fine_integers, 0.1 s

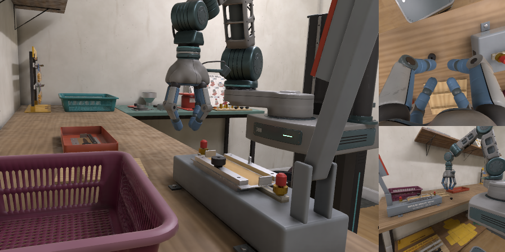R 446 -7 117, 1 0 -100, 94 35 1, 37, tips 0 -28 158, 28 0 157, 0 28 158, -28 0 157. Camera 871 664 230, -54 -83 -15, -84 54 3
44559,-749,11680,17850,25807,86,3701,0,-2806,15776,2813,0,15713,0,2795,15752,-2759,0,15748

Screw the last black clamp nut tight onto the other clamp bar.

43653,-3314,8174,15764,27115,-42,3716,0,-2800,15778,2838,0,15711,0,2862,15764,-2823,0,15744
